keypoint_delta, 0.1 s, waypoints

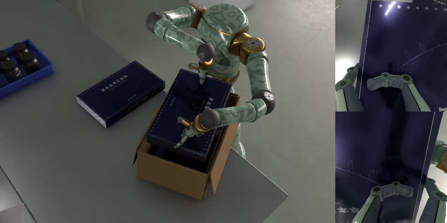R 149 1013 1031, 0 100 1, 36 -1 93, 18, tips 0 19 69, 0 48 94. L 52 1017 770, -53 82 21, 36 -1 93, 18, tips 0 -19 63, 0 -48 94. Camera 1261, 1 75 66, 100 -1 0

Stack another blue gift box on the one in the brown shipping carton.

R505499494504501513495501487t500497497i500484502 L502497499495501487505500515i500516503
